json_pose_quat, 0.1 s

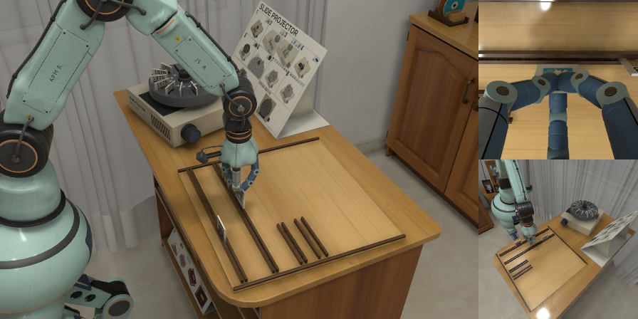R 413 -119 88, 1 -1 -100, 55 84 0, 1, tips 0 -7 146, 6 3 146, -9 5 146. Base. Camera 9 -994 918, 33 72 -61, 91 -42 0
{"arm": {"position": [0.413, -0.119, 0.088], "rotation": [0.004, 0.286, 0.958, -0.003], "gripper": 0.001, "thumb": [0.000, -0.007, 0.146], "index": [0.006, 0.003, 0.146], "middle": [-0.009, 0.005, 0.146]}, "base": [0.000, 0.000, 0.000]}

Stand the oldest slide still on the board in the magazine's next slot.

{"arm": {"position": [0.415, -0.078, 0.117], "rotation": [0.002, 0.286, 0.958, 0.003], "gripper": 0.000, "thumb": [0.000, 0.002, 0.141], "index": [-0.007, -0.003, 0.138], "middle": [0.005, -0.003, 0.138]}}
